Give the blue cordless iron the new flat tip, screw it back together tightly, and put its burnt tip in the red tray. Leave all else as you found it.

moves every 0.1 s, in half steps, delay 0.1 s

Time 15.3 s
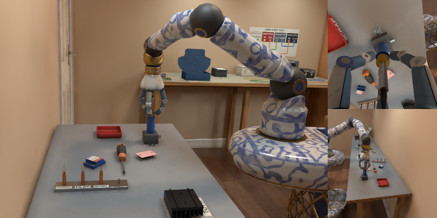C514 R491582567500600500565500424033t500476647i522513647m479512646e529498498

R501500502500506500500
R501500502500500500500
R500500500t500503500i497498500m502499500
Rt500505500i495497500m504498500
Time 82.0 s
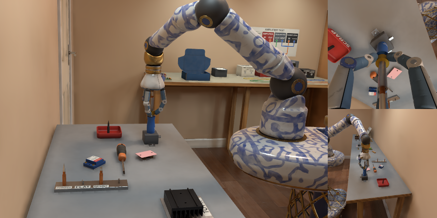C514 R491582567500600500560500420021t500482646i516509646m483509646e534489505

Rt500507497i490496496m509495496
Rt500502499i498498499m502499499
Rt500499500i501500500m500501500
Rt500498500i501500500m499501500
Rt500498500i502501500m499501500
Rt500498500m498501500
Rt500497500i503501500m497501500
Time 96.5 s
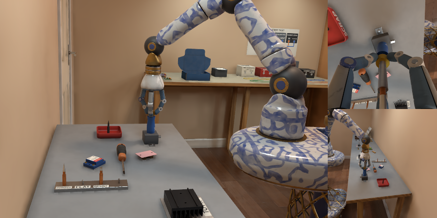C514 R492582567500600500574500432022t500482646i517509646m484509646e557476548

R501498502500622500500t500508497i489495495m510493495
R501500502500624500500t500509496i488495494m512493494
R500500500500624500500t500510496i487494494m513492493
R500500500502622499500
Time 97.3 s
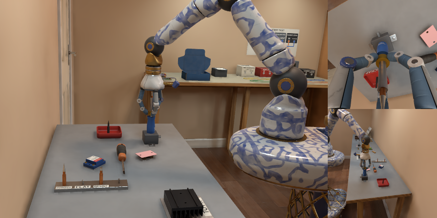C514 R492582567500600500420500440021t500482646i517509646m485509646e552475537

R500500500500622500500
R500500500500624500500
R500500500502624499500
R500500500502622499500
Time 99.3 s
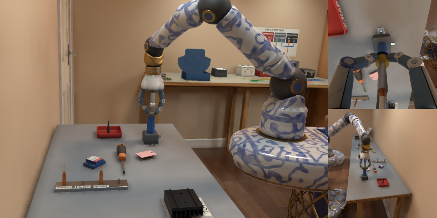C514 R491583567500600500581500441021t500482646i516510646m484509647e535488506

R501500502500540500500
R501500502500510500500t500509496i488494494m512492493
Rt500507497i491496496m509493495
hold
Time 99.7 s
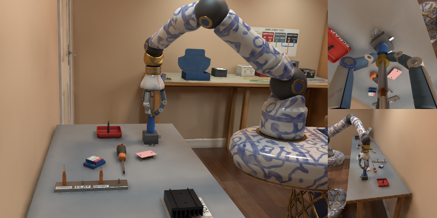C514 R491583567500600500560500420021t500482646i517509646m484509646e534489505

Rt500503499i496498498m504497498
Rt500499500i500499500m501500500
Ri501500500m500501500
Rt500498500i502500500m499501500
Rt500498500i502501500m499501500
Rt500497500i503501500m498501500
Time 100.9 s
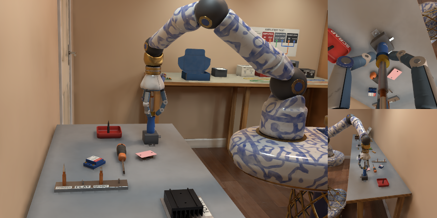C514 R491583567500600500563500422032t500477646i521512647m479512647e535489506

R500500500500388500500
R500500500500378500500
R500498500500376500500t500499500
R500498500499376498500e515482527
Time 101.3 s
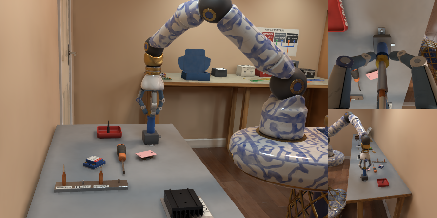C514 R491583567500600500599500490032t500476646i521512647m479512647e539483512

R500498500497378499500
R499500498498378501500
R500500500498378501500
R500500500500378500500
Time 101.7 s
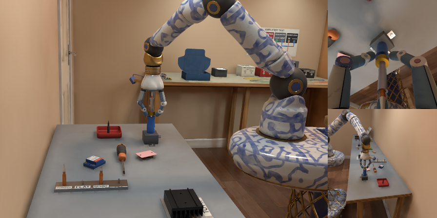C514 R491583567500600500571500571033t500475646i521512647m479512647e542480518

R501500502498378501500
R502500499498376501500
R500498500498376501500
R500498500500378500500
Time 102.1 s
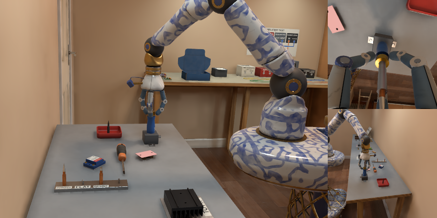C514 R492583567500600500490500600033t500475646i521512647m479512647e546477524

R500498500500378500500
R500500500499378498500
R500500500499376498500
R500500500497376499500
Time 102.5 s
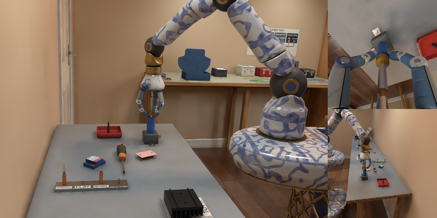C514 R491583567500600500417500556033t500475646i521512647m479512647e549475530

R500500500498378501500
R500500500498378501500
R500500500500378500500
R500498500500378500500
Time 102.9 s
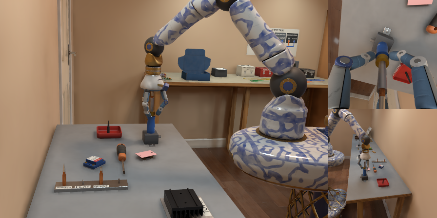C514 R492583567500600500404500471033t500475646i521512647m479512647e552475536

R500500500500378500500e509500522
R500500500497376499500
R500500500499376498500
R501500502500378500500
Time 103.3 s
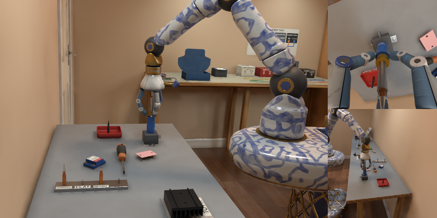C514 R491583567500600500462500407033t500475646i521512647m479512647e554475542

R502500499498378501500
R500500500498378501500
R500498500500378500500
R500498500500378500500
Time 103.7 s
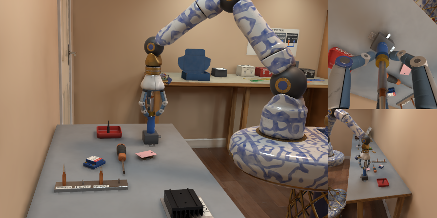C514 R492583567500600500547500412033t500475646i521512647m479512647e557476548

R500500500500412500500
R500500500498460501500
hold
R500500500500500500500
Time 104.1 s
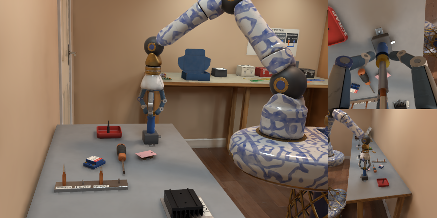C514 R492582567500600500584500446033t500475646i521512647m479512647e558476551

hold
R500500500i499500500m502499499
Rt500504500i496498500m505497499
Rm505497500
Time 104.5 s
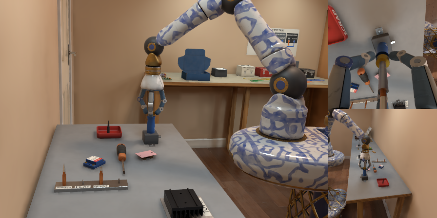C514 R492583567500600500584500446030t500476646i520512647m481511646e558477551

Rt500504500i496497500
Rt500504500i496497500m499500500
Rt500504501i499500500
Rt500501499i496498498m504497498
Rt500508496i487492493m515491493
Rt500516491i478487486m523487487
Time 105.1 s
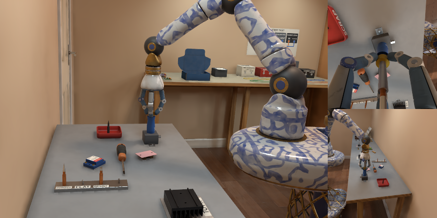C514 R492583567500600500584500446023t500481646i517509647m483510646e558477551

Rt500518490i475486484m525486485
R500498500500502500500t500512494i482490490m517490491
R500498500500534500500
R500498500500578500500
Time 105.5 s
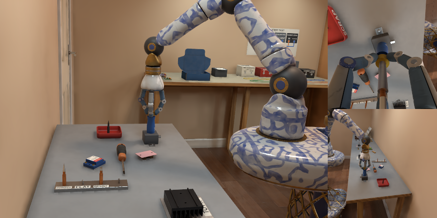C514 R492583567500600500579500439021t500482646i516509646m484509646e558476550

R500498500500608500500t500513494i481490490m518490490
R500500500502618499500t500515493i479489488m520488488
R500500500502618499500t500517491i477487485m523487486
R500498500502618499500t500518491i475486484m524486485
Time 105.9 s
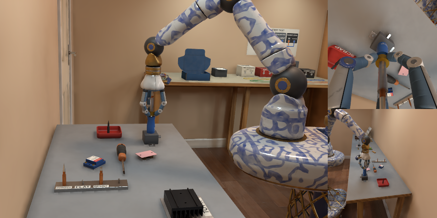C514 R492583567500600500511500401021t500482646i516509646m484509646e555475545

R501498502500618500500
R501500502500618500500
R500500500502618499500
R500498500502616499500
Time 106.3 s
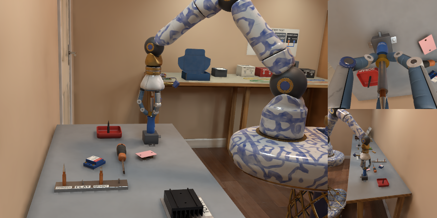C514 R492583567500600500432500426020t500482645i516508646m485509646e553475539

R500498500502616499500
R500500500500618500500
R500500500500618500500
R500500500500618500500
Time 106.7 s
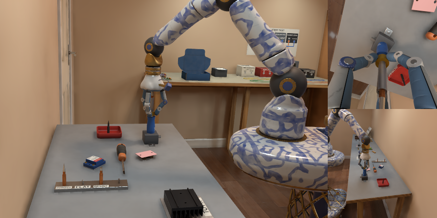C514 R491583567500600500400500501020t500482646i516508646m484509646e550475534

R500500500502618499500
R500498500502618499500
R500498500500618500500e483506466
R500500500500616500500
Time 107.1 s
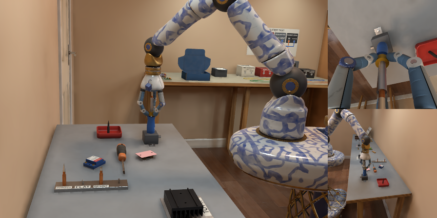C514 R491583567500600500435500576020t500481646i516508646m484509646e547476528

R500500500502616499500
R500500500502618499500
R500500500503618501500
R500500500503618501500
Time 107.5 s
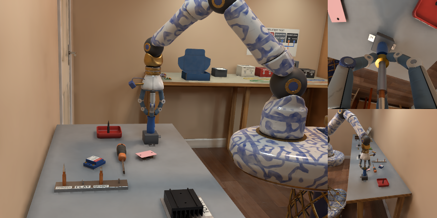C514 R491583567500600500513500599020t500482646i516508646m484509646e544478521

R500498500500618500500t500518490i477486485
R500498500500618500500
R500500500502618499500
R500500500502616499500
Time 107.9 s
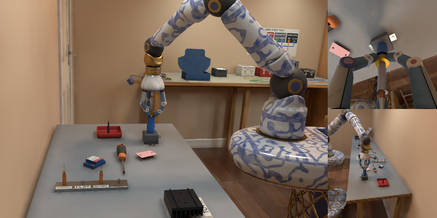C514 R491583567500600500583500555020t500482645i516508646m484509646e540481515

R500498500502606499500
R501498502503594501500
R501498502501580502500
R501498502500566500500t501516492i478489487m520486487
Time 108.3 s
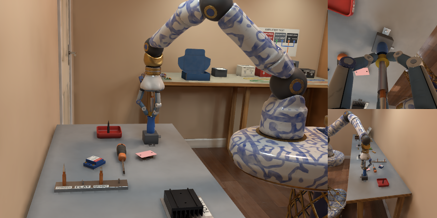C514 R491583567500600500599500490021t500482645i517506646m485511646e538484510

R500498500500556500500t501518491i475490485m522483485
R500498500502548499500t501516492i477493487m519483486
R500498500502542499500t501517491i473493485m521481484
R500498500500536500500t501518491i473494485m521480484
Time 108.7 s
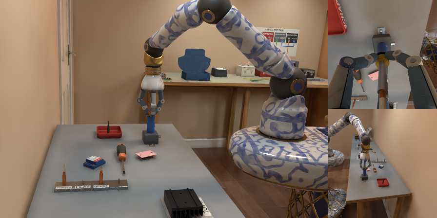C514 R491583567500600500590500455020t500482645i518504646m486512646e536486508

R501498502500532500500t501518491i472494485m520479485
R501500502500530500500t501518491i472495485
R500500500500530500500
R500498500500526500500t501517491i472495485m519478484
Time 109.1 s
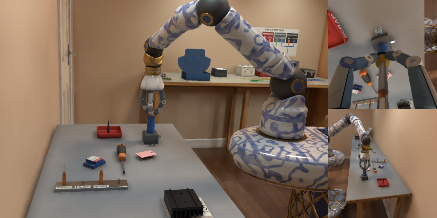C514 R491583567500600500577500437020t500482645i517505646m486512646e535488506

R500498500500524500500
R500500500500522500500t501518491i471496485m519477484
R500500500500516500500
Rt501518491i471497485m518476484
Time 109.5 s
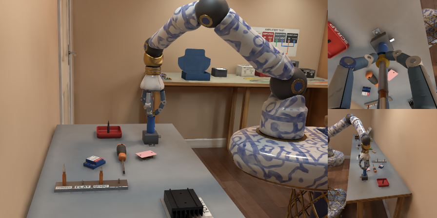C514 R491583567500600500568500426020t500482645i517505646m486512646e534489506

Rt501518491i471498485m518475484
Rt501518491i470498485
Rt501516492i473494486m519479485
Rt501508497i488497495m509491495
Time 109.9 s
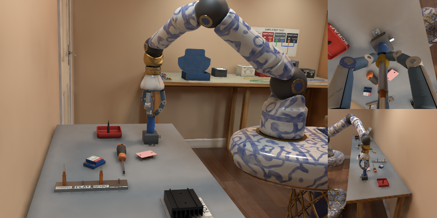C514 R491583567500600500568500426020t500482645i517506646m486511646e534489506

Rt500500499i500499500m500501500
Rt500499500i501500500m499501500
R501500502t500499500i501501500m498500500
Rt500498500m498500500
Rt500496500i502502500m497501500
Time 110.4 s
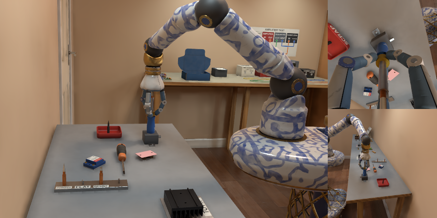C514 R491583567500600500567500426025t500480646i520506647m484514647e534489506

Rt500490501i508507500m489503500
Ri507508500
Rm493501500
Ri502504500m497500500
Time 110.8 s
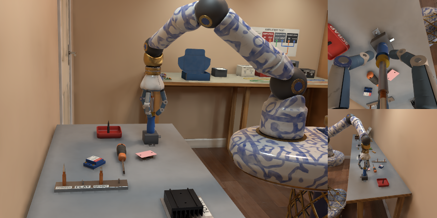C514 R491583567500600500567500426043t500471647i526513647m475516647e534489506

Rt500499500
hold
R502486499
R502466499
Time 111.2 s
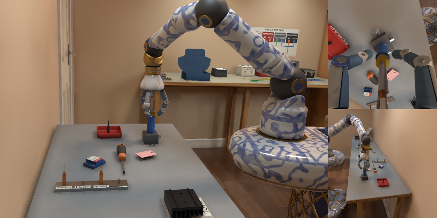C514 R491582567500600500567500426046t500469647i527515647m473516647e535488506

R500440500
R497418499
R498402501e527474494
R500396500e519484488
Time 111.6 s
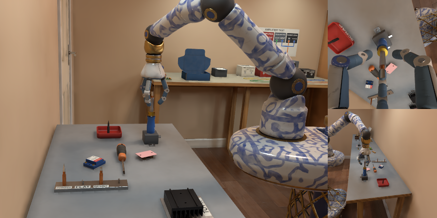C514 R491566567500600500567500426046t500469647i527515647m473516647e540483505

R513396494e518486478
R527402487e521484468
R549424476e529484458
R566452469e536484449
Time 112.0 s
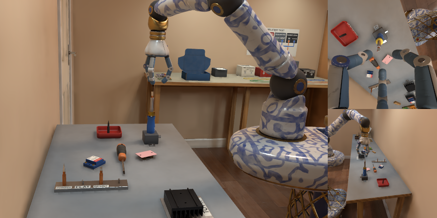C514 R497547564499600500567500426046t500469647i527515647m473516647e544480498

R562474470e531490451
R547486477e515500460
R527494487e504506474
Re498506488
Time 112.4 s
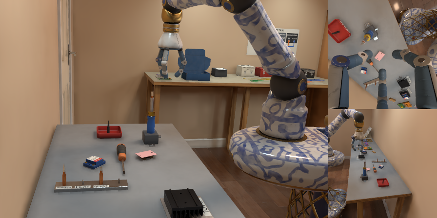C514 R507543559500600500567500426046t500469647i527515647m473516647e549478490

hold
R500500500
hold
hold
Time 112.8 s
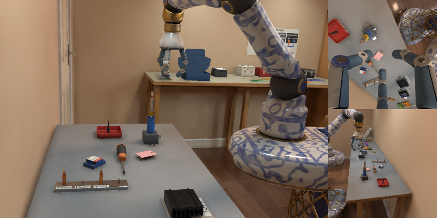C514 R507543559500600500567500426046t500469647i527515647m473516647e549479489

hold
hold
hold
hold
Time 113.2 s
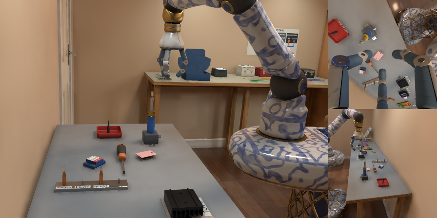C514 R507543559500600500567500426046t500469647i527515647m473516647e549479489

hold
hold
hold
hold
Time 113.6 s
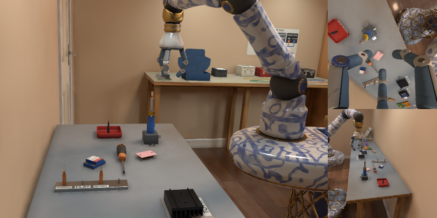C514 R507543559500600500567500426046t500469647i527515647m473516647e549479489

done
